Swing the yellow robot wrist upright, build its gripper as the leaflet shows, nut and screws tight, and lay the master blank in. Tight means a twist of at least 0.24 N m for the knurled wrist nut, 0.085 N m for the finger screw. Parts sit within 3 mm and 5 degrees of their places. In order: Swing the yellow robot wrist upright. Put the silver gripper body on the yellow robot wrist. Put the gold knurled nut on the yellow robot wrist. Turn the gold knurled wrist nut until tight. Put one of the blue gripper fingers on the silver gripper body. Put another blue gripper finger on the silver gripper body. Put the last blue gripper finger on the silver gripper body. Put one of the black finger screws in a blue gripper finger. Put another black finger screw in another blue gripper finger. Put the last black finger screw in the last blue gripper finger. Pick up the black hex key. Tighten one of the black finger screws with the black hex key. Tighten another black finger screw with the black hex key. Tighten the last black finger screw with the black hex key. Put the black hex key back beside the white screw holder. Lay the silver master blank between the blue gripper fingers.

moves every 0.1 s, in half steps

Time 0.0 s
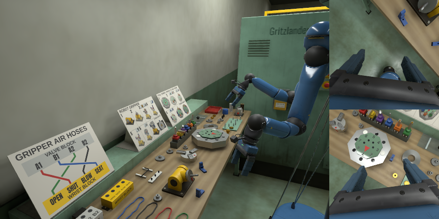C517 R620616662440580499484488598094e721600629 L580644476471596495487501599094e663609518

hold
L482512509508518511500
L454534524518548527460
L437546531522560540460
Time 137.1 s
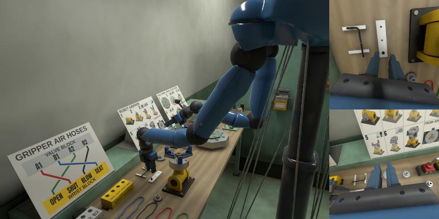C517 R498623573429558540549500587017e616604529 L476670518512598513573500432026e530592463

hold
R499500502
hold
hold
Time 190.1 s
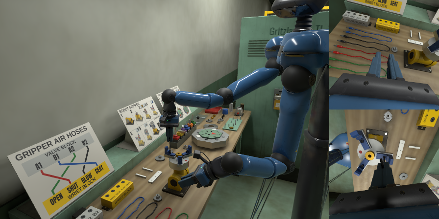C517 R502624513500600499402500518004e576573541 L511639445426557535543500590020e621629462

R500504500501504498500
hold
hold
R502504501500528500500
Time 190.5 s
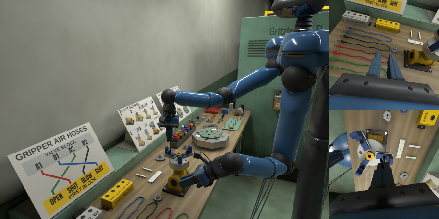C517 R501624513500600500402501519004e576572541 L511639445426557535543500590020e621629462

R502504501500552500500
R502504501500538500500
R502504501500516500500
hold
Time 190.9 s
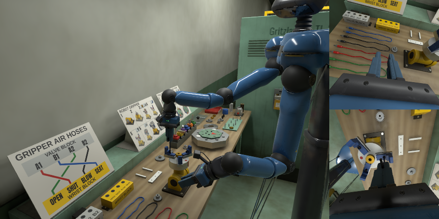C517 R501624513500600499409500541005e576573541 L511639445426557535543500590020e621629462

hold
R502504501499484497500
R502502501499470497500
R502492501500478500500
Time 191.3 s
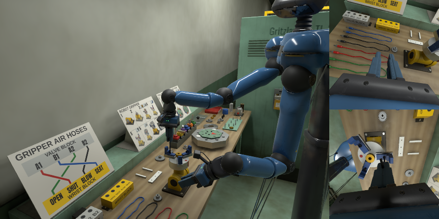C517 R502624513500600499405501531005e576573541 L511639445426557535543500590020e621629462

R499478497500486500500
R492464489500458504500
R486458479499422511500
R483460476500406513500
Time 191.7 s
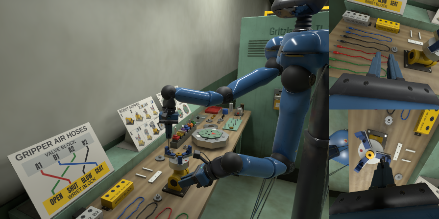C517 R500617511497600498400497498004e576571540 L511639445426557535543500590020e621629462

R482464477503402513500
R482466482504402513500
R483470485506404514500
R486474488508404515500
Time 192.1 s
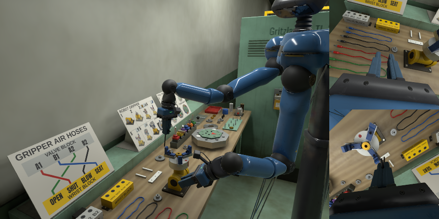C517 R496610507489599496429489431004e575568538 L511639445426557535543500590020e621629462

R488476489510404516500
R488478489513404518500
R488480489515404519500
R488480489517404520500
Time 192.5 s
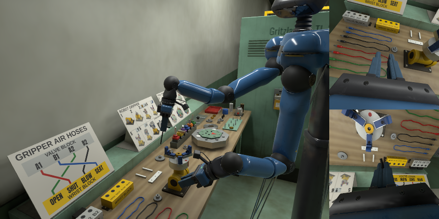C517 R493605504479598493495492400004e576570537 L511639445426557535543500590020e621629462

R488480492520404519500
R488480492521406520500
R487480491523408521500
R487478491524408523500
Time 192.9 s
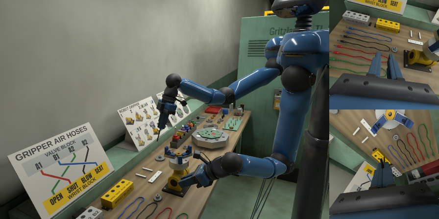C517 R490601502470595490561511422004e577572537 L511639445426557535543500590020e621629462

R488476489526408524500
R488474489530408524500
R488474487528416523500
R493484492517448515500
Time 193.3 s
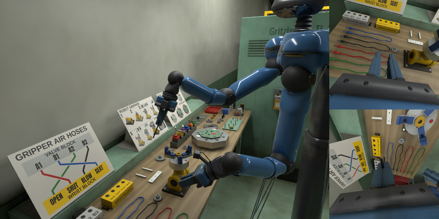C517 R487595500462591486592536481004e578573536 L511639445426557535543500590020e621629462

R496494498506482505500
hold
hold
L500498500
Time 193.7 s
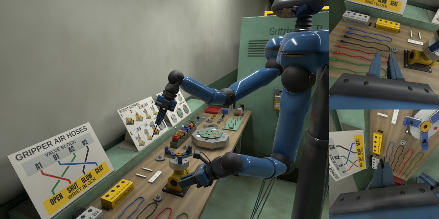C517 R487595499460591486592538490004e578573536 L511639445426557535543500590020e621629462

R501492498e500492500 L500490500e500492500
R501476498e500478500 L500476500e500476500
R502460501e500462500 L502462501e500464500
R502450501e498456499 L502452501e498458499
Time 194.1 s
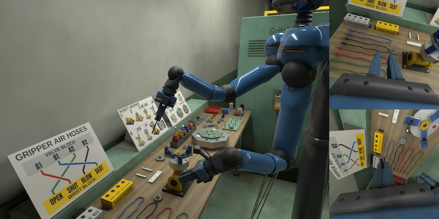C517 R487588499461591486592538489004e578568536 L511632445426557535543500590020e621624462

R502448501e498454499 L502448501e498458499
R500452500e498456499 L500452500e498458499
R500458500e500460500 L500460500e500460500
R500460500e500460500 L500462500e500460500
